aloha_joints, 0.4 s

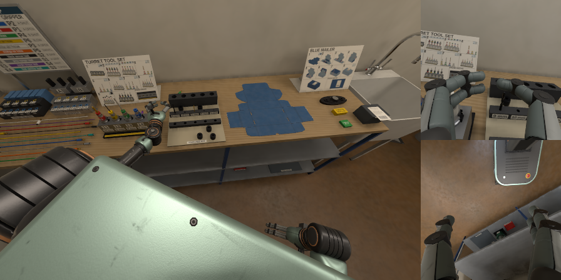R joints -36 10 135 8 -98 -82, 227 -257 47, 1 0 -100, 1 100 0, 126, tips 0 -75 146, 12 74 147, -12 74 147. L joints -14 36 97 -66 -35 -163, 547 539 201, 86 50 -2, 50 -86 6, 17, tips 0 18 130, 12 -17 130, -12 -16 131. Torso joints 869. Base. Head 24 57. Camera 117 32 737, 50 22 -84, 41 -91 0
[-0.251, 0.623, 1.693, -1.151, -0.611, -2.839, 0.13, 0.000, 0.018, 0.130, 0.012, -0.017, 0.130, -0.012, -0.016, 0.131, -0.628, 0.177, 2.353, 0.144, -1.706, -1.440, 1.00, 0.000, -0.075, 0.146, 0.012, 0.074, 0.147, -0.012, 0.074, 0.147, 0.869, 0.000, 0.000, 0.000, 0.425, 0.989]

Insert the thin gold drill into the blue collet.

[-0.254, 0.626, 1.696, -1.149, -0.614, -2.837, 0.13, 0.000, 0.018, 0.130, 0.012, -0.016, 0.130, -0.012, -0.017, 0.131, -0.631, 0.173, 2.356, 0.140, -1.705, -1.442, 1.00, 0.000, -0.075, 0.146, 0.012, 0.074, 0.147, -0.012, 0.074, 0.147, 0.869, 0.013, -0.012, -0.156, 0.423, 0.989]
